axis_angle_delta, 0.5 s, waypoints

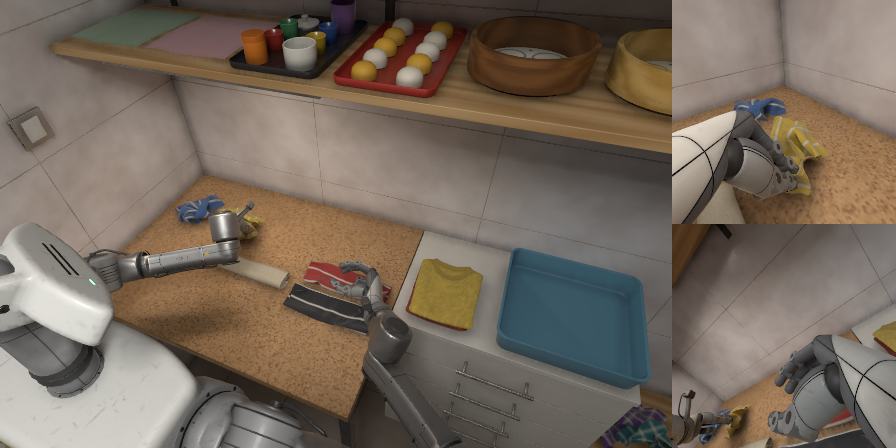R 563 -131 990, 17 95 -25, 98 -17 0, 32, tips 15 27 134, 26 75 135, 7 75 135, -11 44 71. L 707 273 879, 47 -16 -87, -32 -95 0, 0, tips 17 -42 135, 27 -52 135, 8 -51 135, -11 -47 60. Base. Camera -26 -429 1806, 64 33 -69, 40 -91 -5

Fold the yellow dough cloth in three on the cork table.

right position: 0.0 -0.1 0.0; gripper: 3.2; thumb: 0.0 0.1 0.0; index: 0.0 -0.1 0.0; middle: 0.0 0.0 0.0; ring: 0.0 -0.1 0.0
left position: -0.1 0.2 2.4; rotation: -0.08 0.05 1.00 0.9; thumb: 0.3 -2.2 -0.9; index: -0.3 0.8 -0.4; middle: -0.3 0.8 -0.5; ring: 0.0 0.0 0.0
base: 0.0 0.0 0.0
